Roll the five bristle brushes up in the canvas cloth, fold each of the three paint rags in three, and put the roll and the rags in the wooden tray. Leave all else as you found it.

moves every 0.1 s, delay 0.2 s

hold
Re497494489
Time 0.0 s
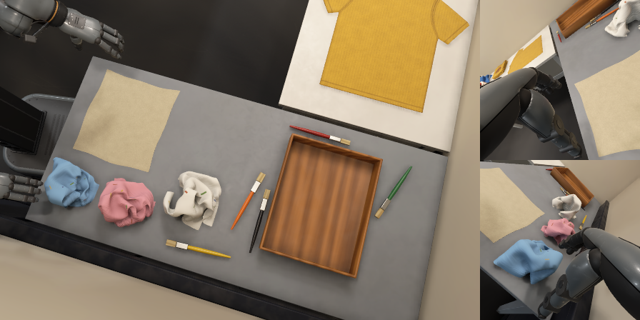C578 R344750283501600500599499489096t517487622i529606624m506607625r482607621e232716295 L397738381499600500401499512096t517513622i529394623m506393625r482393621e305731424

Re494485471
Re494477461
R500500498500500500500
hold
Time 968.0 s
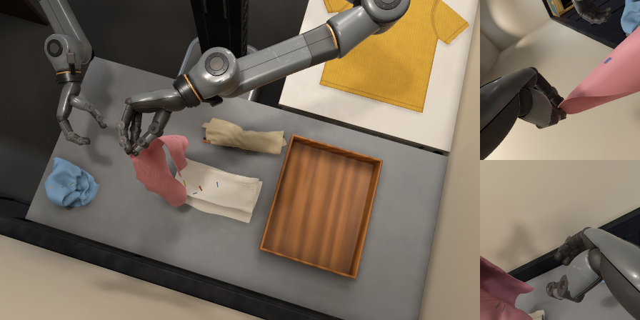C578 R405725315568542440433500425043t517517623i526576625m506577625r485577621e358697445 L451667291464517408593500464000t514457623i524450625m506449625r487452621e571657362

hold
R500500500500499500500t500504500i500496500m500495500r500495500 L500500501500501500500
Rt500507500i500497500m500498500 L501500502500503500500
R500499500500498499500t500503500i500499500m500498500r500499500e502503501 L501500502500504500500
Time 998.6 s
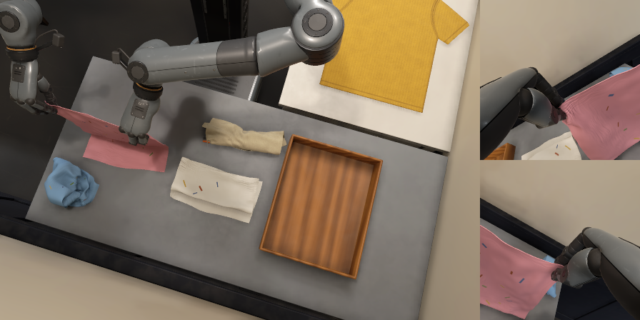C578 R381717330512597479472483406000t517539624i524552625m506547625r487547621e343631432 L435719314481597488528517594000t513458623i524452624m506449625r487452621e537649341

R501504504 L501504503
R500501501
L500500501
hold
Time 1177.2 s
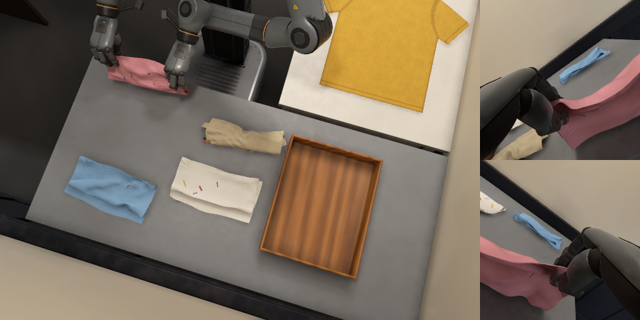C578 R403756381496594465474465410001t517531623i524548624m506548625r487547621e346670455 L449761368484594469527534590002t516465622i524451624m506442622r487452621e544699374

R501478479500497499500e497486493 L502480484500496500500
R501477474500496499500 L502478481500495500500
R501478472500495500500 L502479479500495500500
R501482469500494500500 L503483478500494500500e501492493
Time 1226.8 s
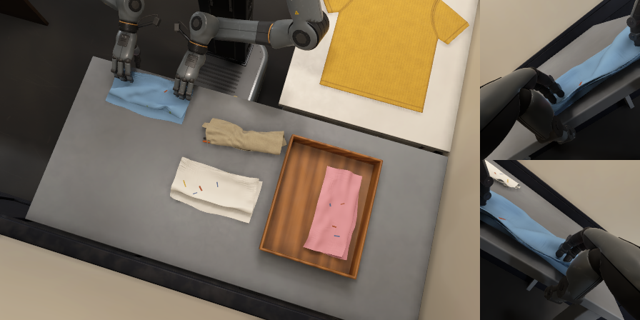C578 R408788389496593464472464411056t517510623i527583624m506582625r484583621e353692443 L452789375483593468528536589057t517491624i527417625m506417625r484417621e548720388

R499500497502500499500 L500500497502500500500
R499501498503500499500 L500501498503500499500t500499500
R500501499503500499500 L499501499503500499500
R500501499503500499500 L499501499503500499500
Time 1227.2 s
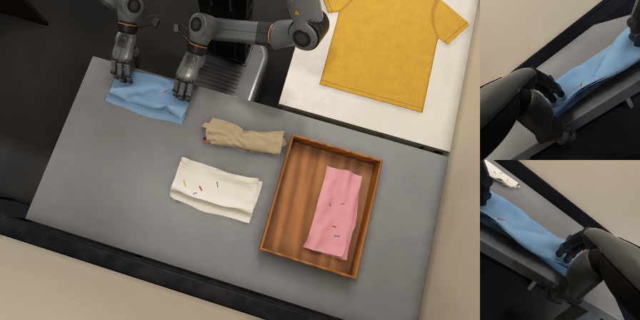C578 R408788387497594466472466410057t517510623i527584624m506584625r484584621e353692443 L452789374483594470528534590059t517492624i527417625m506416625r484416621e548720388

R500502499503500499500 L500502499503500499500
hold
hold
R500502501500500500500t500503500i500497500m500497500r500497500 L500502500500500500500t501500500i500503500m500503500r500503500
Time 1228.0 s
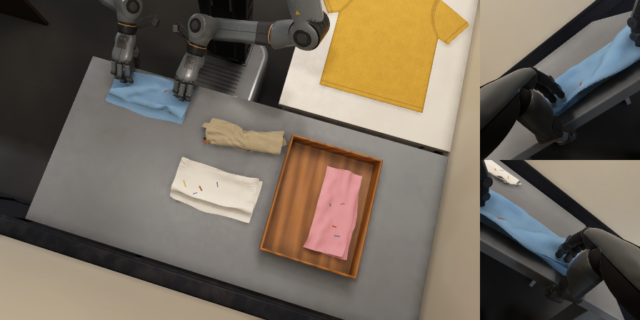C578 R408788388497595468471468410052t517513624i527580625m506583624r484580621e353691443 L452789374484595472528532591057t517492624i527420625m506417625r484420621e548720388

R502502505497499501500t500504500i500495500r500495500 L501501506497500501500i500505500m500505500r500505500
R501501505496499501500t500503500i500495500m500495500r500495500 L502501505497500501500i499505500m500505500r500505500
R501501505496500501500t500503500i500495500m500495500r500495500 L502502505496500501500i499506500m500505500r500505500
R502502505495500501500t500504500i500496500m500495500r500495500 L502502505495500502500i499506500m500505500r500505500
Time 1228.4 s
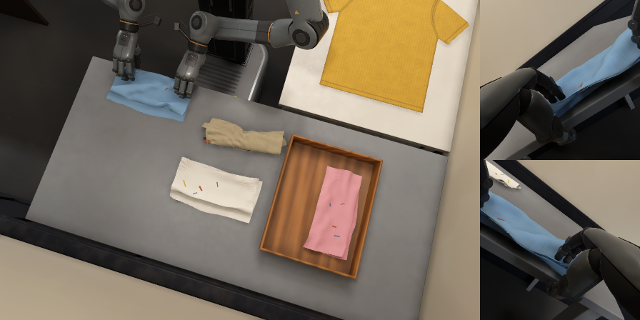C578 R408788389495593463473463411043t517518624i526575625m506580625r485575621e353693444 L452789376482593467528537589052t517492624i526426625m506421625r485425621e548721389

R502502505494500502500i500495500m500495500r500495500e504508498 L502502505494500502500i499506500m500505500r500506500
R502502505494500502500t500504500i500495500m500495500r500495500 L502502505493500502500i499506500m500505500r501506500
R502502505493500502500t500504500i500495500m500495500r500495500 L501502505493500502500i499507500m500506500r501506500e495503501
R502502505492500502500t500504500i500495500m500495500r500495500 L501502505493500502500i499507500m500506500r501506499
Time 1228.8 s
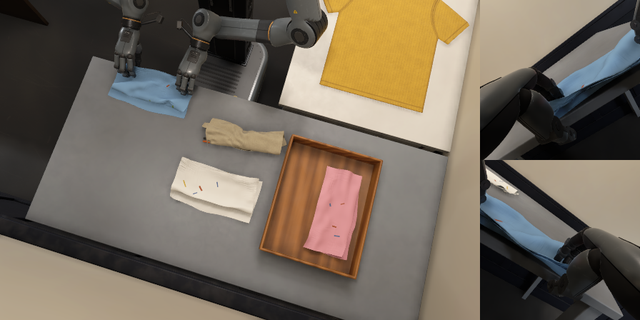C578 R409788391493589455474455415034t517522624i526569625m506575625r485570621e355696444 L453789377480589459526545585047t517492624i525432625m506426625r485431621e548722391

R502502505492500503500t500504500i499495500m500495500r500495500 L501502505492500503500i499508499m500506500r501506499
R502501505492500503500t500504500i499494500m500494500r500495500 L502502506492500503500i499509499m500506500r501506500
R502500505492500502500t500504500i499494500m500494500r501494500 L502501506493501502500i499509499m500506500r500505500
R502500505494500501500t500504500i499493500m500494500r501494500 L502501505494501502500i499508499m500506500r500505500
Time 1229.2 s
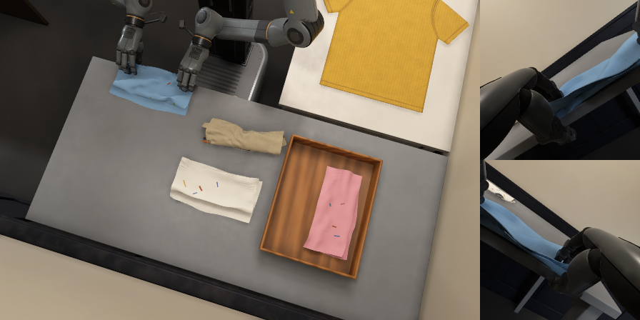C578 R409789392490584446475446420026t517526624i525566625m506570625r486566621e357700445 L453789378477584450525555580042t517492624i525437626m506431625r486437621e545724392

R502499504495500501500t500504500i499493499m500494499r501494500e503507507 L501500504495500502500i500503499m500506500r501506500
R501499503497500501500t500505500i499492499m500494499r501494499e502505510 L501499504m500507499r501506500
R501498503t500505500i499492499m500494500r501493499e500502509 L501499504499500500500m500507499r501506500
R500498503499500501500t500505500m500495500r501494499 L501498503499500500500m500507499r501507499
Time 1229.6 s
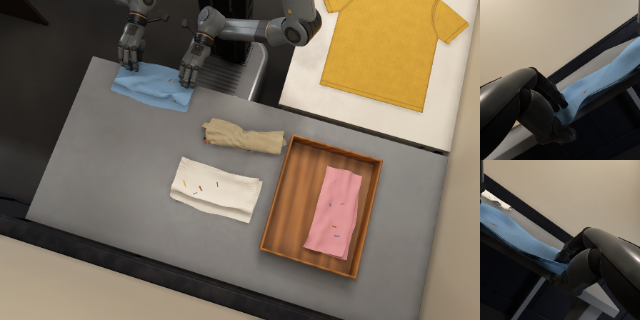C578 R410788394488577438476437426013t517531624i524558625m506562625r486559622e359704447 L453788380474577442523563574035t517492624i524443625m506439625r487444622e544725394

R500498502t500505500i499493499m500495500r500495500 L500498502499500500500m500506500r501507499
Rt500507500i499492499m500495500r500495500 Lm500506500
Rt500508499i500497499m500495500r500495500 Lm500506500
Rt500503499m500494500 Lt500491500i500501500m500502499r500500499
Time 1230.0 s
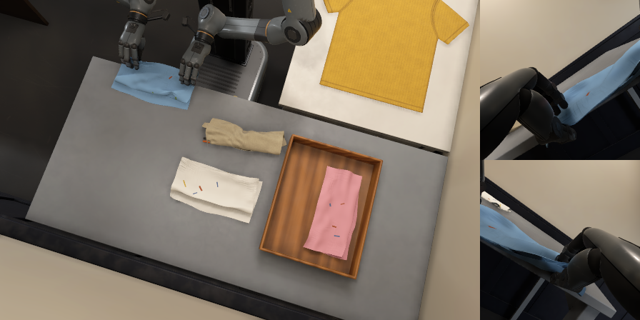C578 R410787395487576437477436427005t517534624i524555626m506557625r487553621e359705450 L454787381474576441523564573032t517492624i524443625m506445625r487450621e544726395

R500501500m500493499 Lt501480498i499507498m500505497r500501500
Rt500508498i500497499m500497499 Lt502471495i499513495m500508495
Rt501518495i499491497m500496497 Lt502469492i499517494m500512495
Rt503528491i499486495m500493496 Lm500513495
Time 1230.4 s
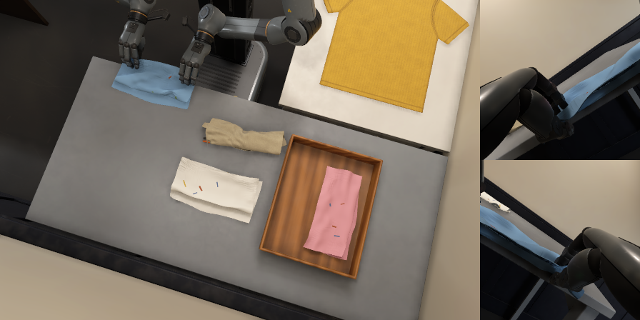C578 R410786395487576437477435427004t517532625i524552625m506553626r487549621e359705450 L454787381474576441523564573017t517480623i524447624m506447625r487452621e544726395

Rt504534486i499482492m500491495 Lt502482495i499513496
Lt502481494i499514495
Lt502479494i499515494
Lt502478493i499516493
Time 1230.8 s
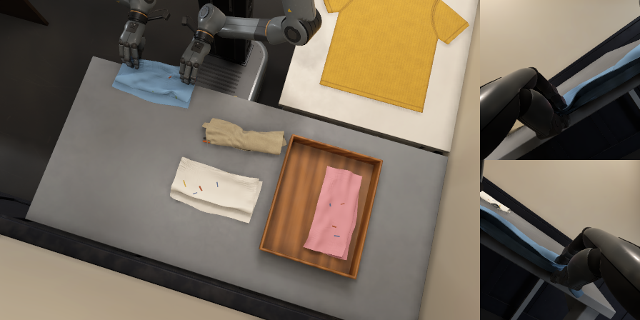C578 R410786395487576436477435427001t517536625i524553626m506554625r487549621e359705450 L453786381474576441523565573003t517470622i524451624m506450625r487452621e544726395

L501504499
Lt502477492
hold
L501504499
R500502500 L501503499
R500500500 L501502499501500499500
R499499500502500499500t503530487 L501500499
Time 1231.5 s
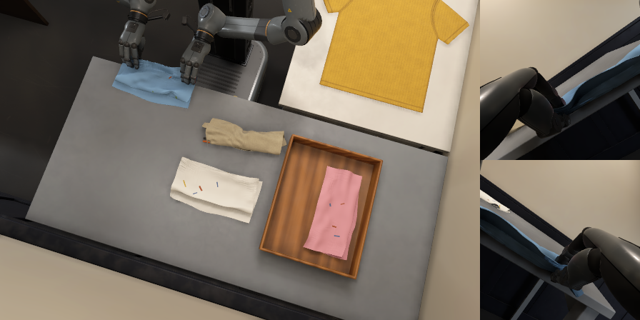C578 R410786395487576436477435427000t517537624i524553626m506554625r487549621e359705450 L453786382474576441522565573003t517470623i524452624m506450626r487453621e544726395

R499498499 L500499499502500499500
R500497499 L500497499
R499496499501500500500 L500496499
R499494498 L500495498501500499500
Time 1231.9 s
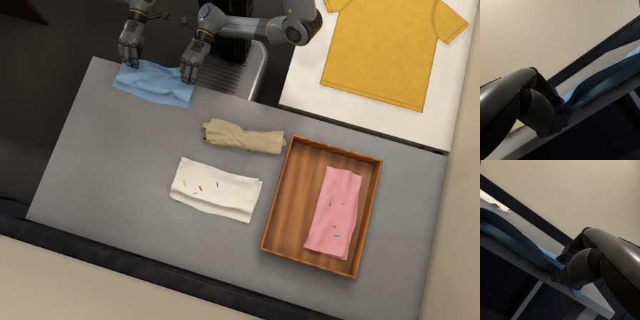C578 R410785395488577438477437426000t517537624i524553626m506554625r487548621e358704450 L453786381474577442523563574002t517470622i524452624m506450625r487453621e545725394

R499493498502500499500 L500493497502500499500
R499491496503500499500 L499491496502500499500
R498488494503500499500 L498488494503500499500
R497485492504500498500 L498485492505500499500
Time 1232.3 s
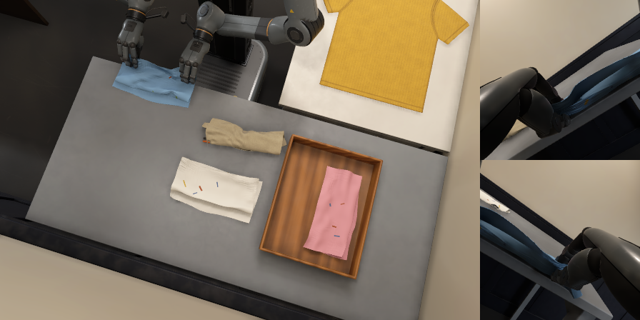C578 R410783394488578439477438425000t517537624i524553626m506554625r487548621e357701450 L453784381475578443524562575001t517470622i524452624m506451625r487452621e546724393

R497483491505500498500 L498483491506500498500e506491489
R497482490506500498500 L497482490506500498500e504491488
R497482490506500498500 L497482490505500498500
R496482489506500498500e492479498 L497482490505500499500
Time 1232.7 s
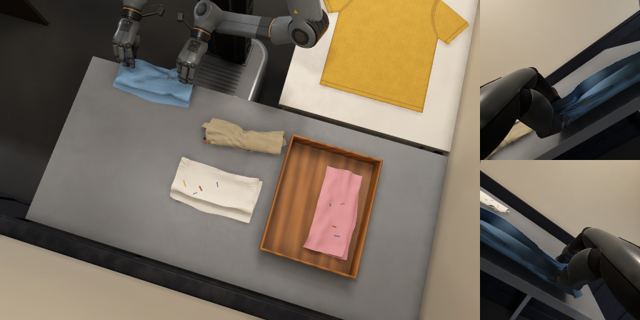C578 R409777391490582444475444421000t517537624i524553626m506554625r487548621e353695450 L452777378477583449525556579001t517470622i524452624m506451625r487452621e548721390

R496481489505500498500e492478498 L497481488505500499500
R496480488505500498500 L496479488506500498500
R495479487506500499500 L496479487506500498500
R495479486506500499500 L496479487505500498500
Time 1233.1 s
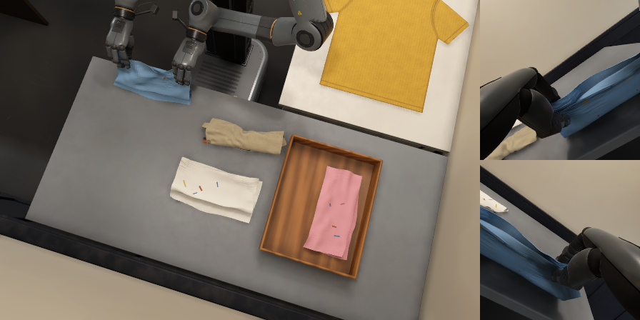C578 R408769387493587452474452416000t517537624i524553626m506554625r487548621e349685449 L451769373478587456526548583001t517470622i524452624m506451625r487452621e551718386

R496480487505500498500 L496480487505500498500
R497484490504500498500 L497484490504500498500
R497489493 L498489493503500499500e499495493
R499494497501500500500 L499494497
